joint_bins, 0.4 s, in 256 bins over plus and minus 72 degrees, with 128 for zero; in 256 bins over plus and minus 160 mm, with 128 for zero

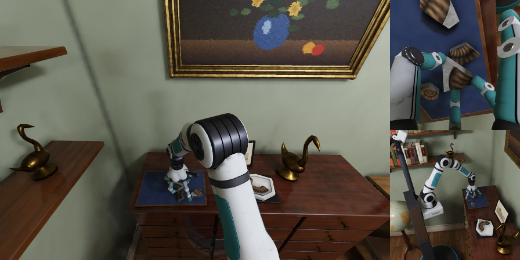R joints -8 30 107 0 43 -84, 570 73 82, 0 0 -100, -2 100 0, 56, tips 0 -35 146, 93 -31 144, 21 29 146, -21 29 146, -99 -33 140. Torso joints 898. Base. Camera 27 160 813, 78 -26 -56, -31 -95 0

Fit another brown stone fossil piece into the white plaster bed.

148 122 139 128 123 139 67 128 128 128 128 128 128 128 128 128 128 128 128 128 128 128 128 128 128 128
